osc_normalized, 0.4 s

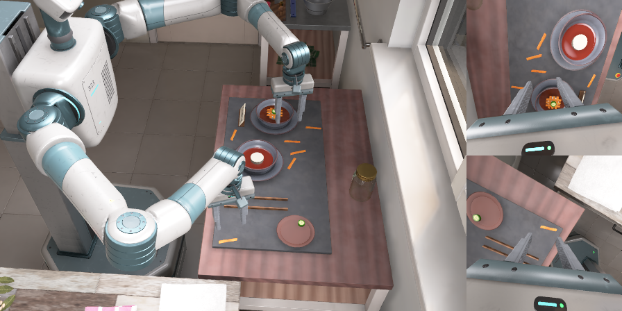R 542 -240 85, 1 0 -100, -92 -39 -1, 64. L 681 183 118, -1 0 -100, -95 -30 1, 64. Base. Camera 677 -1031 1255, -10 66 -74, 99 14 -1

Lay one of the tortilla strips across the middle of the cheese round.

[-0.013, -0.089, -0.075, -0.004, -0.001, -0.040, 0.00, 0.098, -0.038, -0.226, 0.003, -0.002, -0.210, 0.00, 0.000, 0.000, 0.000]
